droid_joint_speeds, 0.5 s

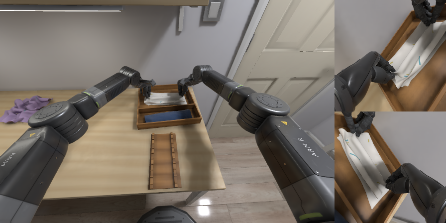R joints 94 14 -88 35 94 -48 -14, 762 -133 36, 3 0 -100, 86 51 3, 0, tips 15 40 125, 21 53 126, 4 49 127, -12 47 122, -28 49 110. L joints 91 12 -81 43 71 -50 13, 754 83 38, 4 0 -100, -93 36 -3, 0, tips 14 -38 125, 23 -50 126, 3 -50 126, -12 -47 122, -28 -49 109. Torso joints 177. Base. Head -3 36. Camera 170 -5 498, 69 -4 -72, -5 -100 1

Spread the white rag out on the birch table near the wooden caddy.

[0.17, 0.29, -0.26, 0.64, -0.36, 0.33, 0.69, 1.00, 0.000, 0.000, 0.000, 0.000, 0.000, 0.000, 0.000, 0.000, 0.000, 0.000, 0.000, 0.000, 0.000, 0.000, 0.000, 0.10, 0.25, -0.18, 0.60, -0.45, 0.08, 0.68, 1.00, 0.000, 0.000, 0.000, 0.000, 0.000, 0.000, 0.000, 0.000, 0.000, 0.000, 0.000, 0.000, 0.000, 0.000, 0.000, -0.001, 0.000, 0.000, 0.000, 0.00, 0.00]
